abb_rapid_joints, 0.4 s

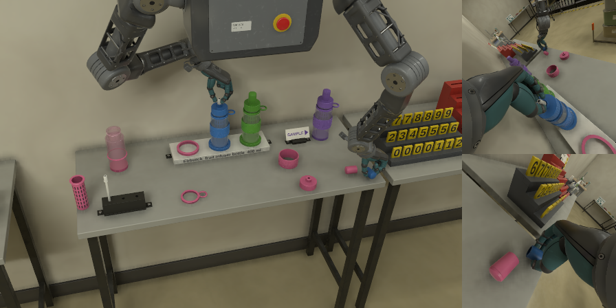R joints -45 31 -13 78 -36 -45 137, 41 -500 23, -1 -2 -100, 24 -97 2, 25, tips 15 27 124, 24 67 126, 7 67 125, -10 40 63. L joints 21 28 -60 98 -116 63 119, 325 6 232, 0 0 -100, 29 96 0, 12, tips 15 -31 124, 24 -57 125, 6 -59 126, -10 -43 57. Torso joints 738. Base. Camera -1210 346 1213, 76 -19 -62, -23 -97 1
T_ROB_R: MoveAbsJ [-44.8,31.3,-13.5,77.6,-36.2,-44.6,137.1], vmax, fine, tool0;
T_ROB_R: g_MoveTo 25.0;
T_ROB_R: Set_thumb [15.5,27.1,124.0];
T_ROB_R: Set_index [23.5,66.9,125.7];
T_ROB_R: Set_middle [6.6,67.2,125.3];
T_ROB_R: Set_ring [-9.8,40.5,63.2];
T_ROB_L: MoveAbsJ [20.6,28.2,-60.0,97.6,-116.1,63.4,119.0], vmax, fine, tool0;
T_ROB_L: g_MoveTo 12.4;
T_ROB_L: Set_thumb [15.2,-30.8,124.2];
T_ROB_L: Set_index [23.9,-57.2,125.0];
T_ROB_L: Set_middle [6.3,-59.2,125.5];
T_ROB_L: Set_ring [-10.2,-43.1,57.0];
Set_torso [737.7];
Set_base [0.0,0.0,0.0];

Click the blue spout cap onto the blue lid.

T_ROB_R: MoveAbsJ [-50.9,37.3,-14.6,91.8,-31.8,-52.4,128.4], vmax, fine, tool0;
T_ROB_R: g_MoveTo 9.7;
T_ROB_R: Set_thumb [16.3,38.5,121.2];
T_ROB_R: Set_index [22.5,59.5,123.6];
T_ROB_R: Set_middle [5.5,60.3,123.3];
T_ROB_R: Set_ring [-9.8,40.5,59.2];
T_ROB_L: MoveAbsJ [20.0,35.7,-56.8,106.3,-112.5,66.1,120.1], vmax, fine, tool0;
T_ROB_L: g_MoveTo 68.7;
T_ROB_L: Set_thumb [15.2,-2.5,124.3];
T_ROB_L: Set_index [24.0,-89.4,125.2];
T_ROB_L: Set_middle [6.3,-89.5,125.6];
T_ROB_L: Set_ring [-10.2,-40.5,65.1];
